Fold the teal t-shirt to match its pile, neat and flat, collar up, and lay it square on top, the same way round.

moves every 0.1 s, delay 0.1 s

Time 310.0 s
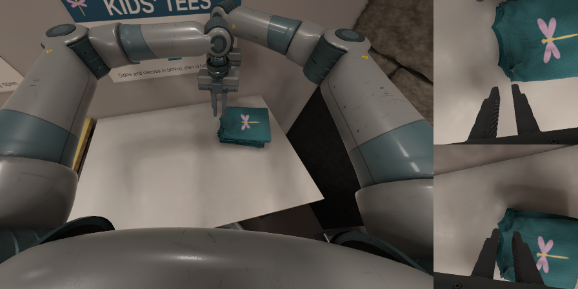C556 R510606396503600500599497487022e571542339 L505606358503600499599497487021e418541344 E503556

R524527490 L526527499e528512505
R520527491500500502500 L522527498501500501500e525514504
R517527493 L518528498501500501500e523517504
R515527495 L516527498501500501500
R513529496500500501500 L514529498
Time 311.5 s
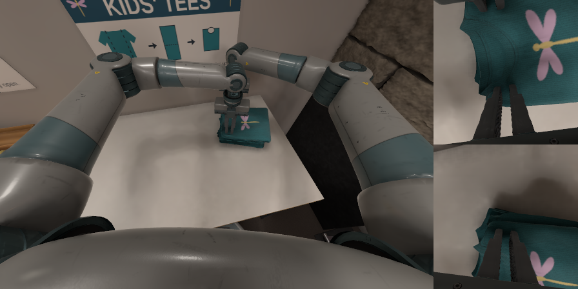C556 R519632393500600500599500487013e585558337 L515632358500600500599499487013e432556346 E503556

R488500500 L488499501
R487500501 L487499501
R488501501 L489500500e491498499
R492503500 L492503500
R497504499 L496505499
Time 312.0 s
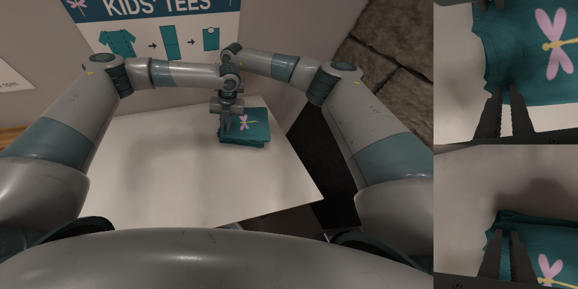C556 R515633393500600500599500487013e580558338 L510633358501600500599499487013e427556345 E503556

R500505499 L499506499
R500504499 L500505499
R500503499
hold
hold
hold
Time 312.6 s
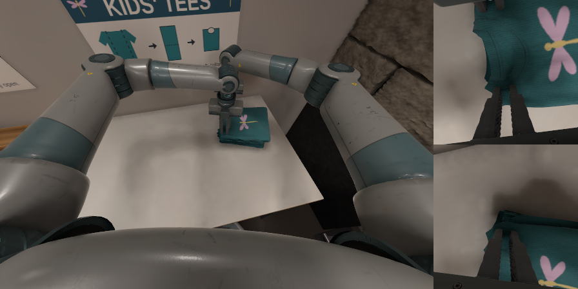C556 R514634394500600500599500487013e579559338 L510634359501600500599499487013e426557345 E503556

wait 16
R500494499 L499494499
R500486499 L499486499
R500479499 L499479499
R500475499 L500475499
R504472497 L504472498
R509470497500500500503 L509471498
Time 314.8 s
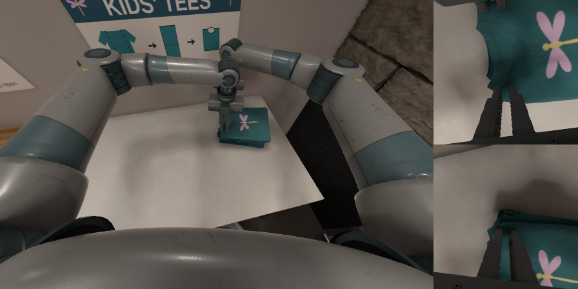C556 R514628393500600500599500487013e579556338 L510628358501600500599499487013e426554345 E503556

R517470496 L517470497
R524471495 L524471497500500501503
R529473494 L530473496
R532476493 L533476497
R534482493 L535482496e533489501
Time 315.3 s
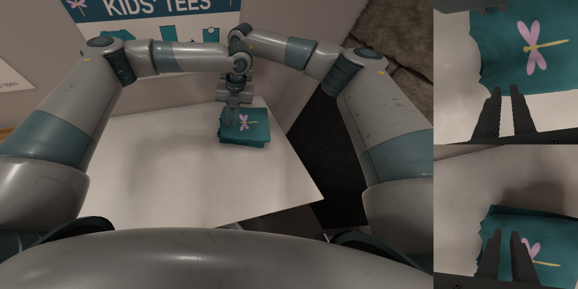C556 R522617392500600500599500487016e586550337 L518617358500600500599500487016e432547346 E503556

R534486494500500500503 L535486497e534490500
R537490493 L537489496
R539491493 L539492495500500499504
R542493492 L542493495
R541495492 L541495495
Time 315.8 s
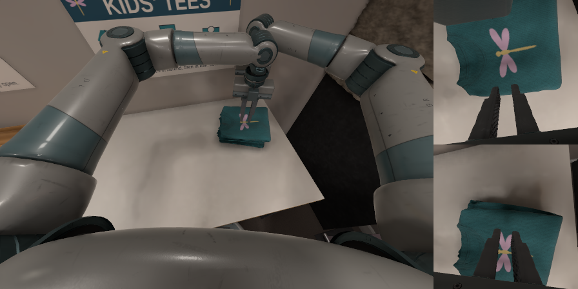C556 R537611390499600500599501487019e599547333 L532611356500600499599500487020e447543346 E503556

R530497494 L531497496501500500500
R516498496
R505498498500500499500
hold
hold
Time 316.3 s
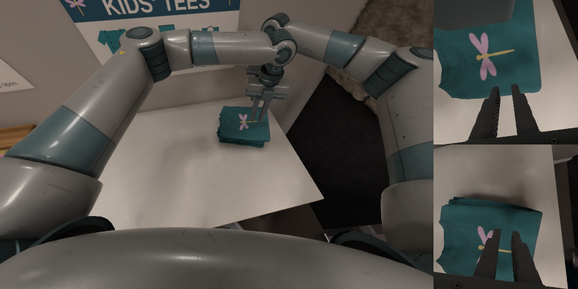C556 R546610388499600500599500487019e607546329 L542611356500600500599500487020e457542345 E503556

R499499499
hold
hold
R498499500 L498499499
R497499500
